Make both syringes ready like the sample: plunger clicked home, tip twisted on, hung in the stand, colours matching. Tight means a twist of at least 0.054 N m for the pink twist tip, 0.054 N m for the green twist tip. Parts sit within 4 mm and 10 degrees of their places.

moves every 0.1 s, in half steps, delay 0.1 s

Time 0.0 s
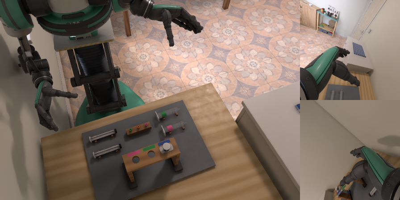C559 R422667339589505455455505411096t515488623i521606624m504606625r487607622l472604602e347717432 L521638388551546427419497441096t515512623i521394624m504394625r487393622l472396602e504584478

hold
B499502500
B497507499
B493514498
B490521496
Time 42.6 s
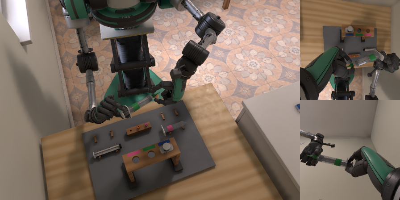C559 R470680342584474452479403515004t513534624i517562625m507545563r490543556l479538554e413726437 L496681358423559522463429560007t515469624i515437625m507457575r490460566l478461560e553673434

Lt500496500i500504500
Lt500496500i500504500
Lt500496500i500504500
Lt501497499i501503499
Lt501489496i502512496m500500497r500500497l501500498
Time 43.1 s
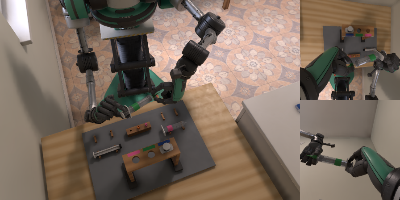C559 R470680342584474452479403515004t513534624i517562625m507545563r490543556l479538554e413726437 L496681358423559522463429560001t515464625i516441626m507457575r490460566l478461560e553673434

Lt502481492i503519492
Lt502479491i504520491m500500497r500500497l501500497
Li504520491m500500497r500500497
Li502520491m500500497r500500497l501500497
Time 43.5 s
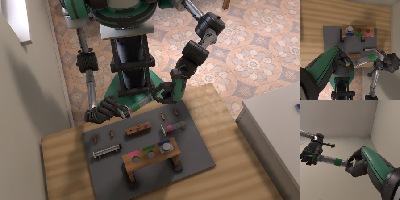C559 R470680342584474452479403515004t513535624i517562625m507545563r490543556l479538554e413726436 L496681358423559522463429560000t516462623i517443625m507457572r490460564l479461557e553673434

Lt500479492m500500497r500500497
Lm500500497r500500497l500500498
Li492518491m500500497l500500498
Lt500476490m500500497r500499497l500500498
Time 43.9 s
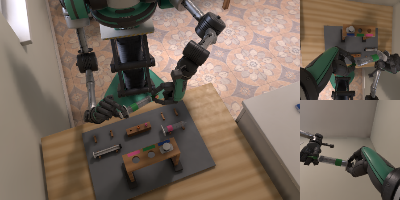C559 R469679341584474452479404515003t512536624i517562625m507545563r490543556l479538554e413726436 L497681358423560522462429559000t519464624i528446624m507457568r490460560l479461555e553673434

hold
Lt503486494i501512495m500499497l500499499
Lt503490496i501508497m500499498r499499499
Lt502501502i499496503m500500510r500500509l500501507
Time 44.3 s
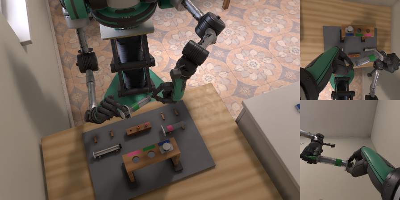C559 R470680342584474453479403515003t512535624i517562625m507545563r490543556l479538554e413726437 L496681358423559522463429560000t512458622i517449623m507456564r490459557l479460552e552673434

Lt503500502i499497503
Li500500502
Lt502497499i500503499
Lt502487496i502514495m500500498r500500498l500499499
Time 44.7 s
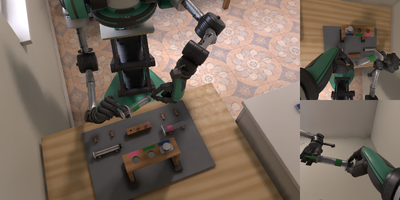C559 R470680342584474453479403515003t512535624i517562625m507545563r490543556l479538554e413726436 L496681358423559522463429560000t514459624i516446626m507456574r490459566l479461559e553673434

Lm500500497r500500497l501500497
Lt501491497i501509497m500500497l501500497
Lt502490496i502510496m500500497r500500498l501500498
Lt501494498i501507497m500500499
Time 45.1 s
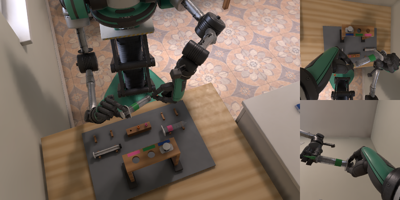C559 R470680342584474453479403515003t512535624i517562625m507545563r490543556l479538554e413726436 L496681358423559522463429560000t514457624i516448626m507456571r491460563l479461556e553673434

Lt501505500i500496499m500500501r499500501l500500501
Lt501515500i499486500m500500504r499500502l500500503
Lt501518500i499483500
Lr500500502
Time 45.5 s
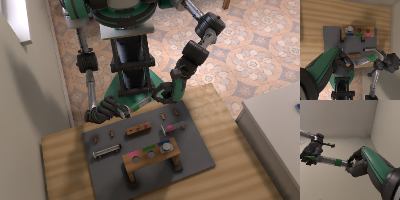C559 R470680342584474453479403515003t512535624i517562625m507545563r490543556l479538554e413726436 L496681358423559522463429560002t515465624i516440625m507456573r490460564l479461558e553673434

Li499495500l500500501
hold
hold
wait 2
R500498500502500501500 L498498503488498493500
